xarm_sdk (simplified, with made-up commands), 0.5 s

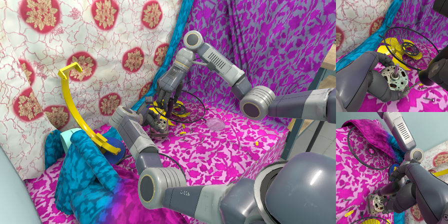R 612 -28 191, 14 4 -99, -14 99 2, 46, tips 15 16 124, 24 78 125, 6 78 125, -10 41 66, -22 39 59. L 675 -16 60, -28 -58 -76, -91 42 0, 68, tips 15 -6 125, 24 -88 126, 7 -89 126, -11 -43 56, -22 -42 51. Camera 73 441 675, 61 -52 -59, -66 -75 -2
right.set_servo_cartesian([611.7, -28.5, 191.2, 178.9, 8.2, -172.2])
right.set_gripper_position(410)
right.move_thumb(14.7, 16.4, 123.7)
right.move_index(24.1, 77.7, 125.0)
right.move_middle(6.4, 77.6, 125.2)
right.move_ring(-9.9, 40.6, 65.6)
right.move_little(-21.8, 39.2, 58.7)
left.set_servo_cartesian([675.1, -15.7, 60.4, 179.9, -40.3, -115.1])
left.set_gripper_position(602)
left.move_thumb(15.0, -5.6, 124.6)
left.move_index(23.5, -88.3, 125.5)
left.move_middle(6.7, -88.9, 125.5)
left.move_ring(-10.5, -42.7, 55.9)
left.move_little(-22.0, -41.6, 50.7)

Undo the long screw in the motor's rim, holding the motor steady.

right.set_servo_cartesian([608.8, -29.3, 191.3, 174.1, 5.7, -209.9])
right.set_gripper_position(407)
right.move_thumb(14.7, 16.2, 123.7)
right.move_index(24.0, 77.8, 125.0)
right.move_middle(6.4, 77.5, 125.2)
right.move_ring(-9.9, 40.4, 65.5)
right.move_little(-21.6, 39.2, 58.9)
left.set_servo_cartesian([675.1, -15.6, 60.5, 179.9, -40.3, -115.1])
left.set_gripper_position(472)
left.move_thumb(17.1, -48.6, 115.6)
left.move_index(22.1, -66.9, 124.0)
left.move_middle(6.1, -66.0, 120.5)
left.move_ring(-10.8, -42.9, 55.8)
left.move_little(-21.2, -40.8, 51.4)
